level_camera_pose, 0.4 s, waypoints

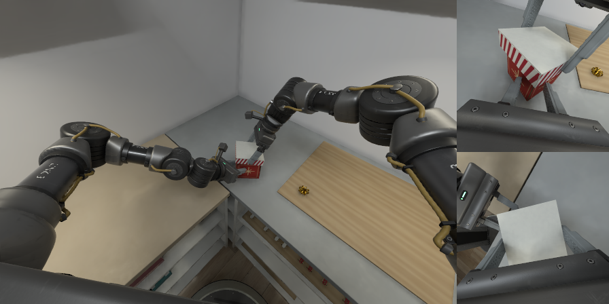R 89 509 484, -44 90 -8, 3 10 99, 106. L 40 555 442, 59 57 56, 69 -1 -72, 45. Base. Camera 1425, 0 73 69, 100 0 0
R522627371456590492503510599106 L510639360559557556569499428045 B500500500

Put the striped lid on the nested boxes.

R522629371465594500504501600102
